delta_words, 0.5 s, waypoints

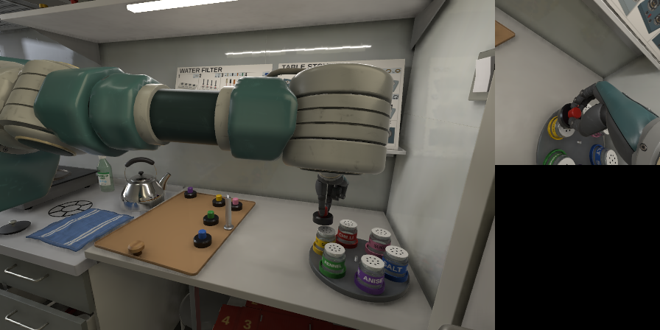R 219 305 634, -1 100 -1, 46 1 89, 16, tips 15 30 124, 24 60 125, 6 61 124, -10 43 56, -22 42 51. Base. Camera 1303, 0 27 96, 100 0 0

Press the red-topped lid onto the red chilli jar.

R right 85 down 9 away 16 cw 6 tipright 1 close 15t503521493i498489496m500492497r500499500l500500500 B501500500
